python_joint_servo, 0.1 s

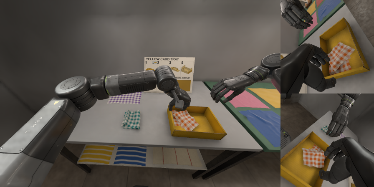R joints 85 56 -54 57 120 -111 -81, 484 -396 1033, -2 18 -98, -9 98 18, 39, tips 14 20 125, 22 74 125, 4 73 126, -13 74 121, -27 76 109. L joints 99 3 -85 86 82 -60 4, 456 -174 994, 15 4 -99, -21 98 0, 45, tips 15 -17 124, 21 -77 125, 4 -77 125, -13 -78 122, -28 -80 109. Torso joints 254. Base. Head 2 34. Camera 119 0 1356, 78 3 -62, 4 -100 -1
right.servo_j([1.482, 0.984, -0.946, 0.993, 2.095, -1.930, -1.420])
right.gripper.move(0.039)
right.move_thumb(0.014, 0.020, 0.125)
right.move_index(0.022, 0.074, 0.125)
right.move_middle(0.004, 0.073, 0.126)
right.move_ring(-0.013, 0.074, 0.121)
right.move_little(-0.027, 0.076, 0.109)
left.servo_j([1.720, 0.060, -1.477, 1.494, 1.436, -1.043, 0.070])
left.gripper.move(0.045)
left.move_thumb(0.015, -0.017, 0.124)
left.move_index(0.021, -0.077, 0.125)
left.move_middle(0.004, -0.077, 0.125)
left.move_ring(-0.013, -0.078, 0.122)
left.move_little(-0.028, -0.080, 0.109)
torso.move(0.254)
base.move(0.000, 0.000, 0.000)
head.move(0.036, 0.594)

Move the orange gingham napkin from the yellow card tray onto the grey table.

right.servo_j([1.492, 0.981, -0.946, 0.963, 2.081, -1.952, -1.440])
right.gripper.move(0.037)
right.move_thumb(0.015, 0.021, 0.124)
right.move_index(0.021, 0.073, 0.125)
right.move_middle(0.004, 0.073, 0.125)
right.move_ring(-0.013, 0.073, 0.121)
right.move_little(-0.027, 0.075, 0.109)
left.servo_j([1.696, -0.055, -1.495, 1.354, 1.393, -1.020, 0.104])
left.gripper.move(0.046)
head.move(0.034, 0.594)
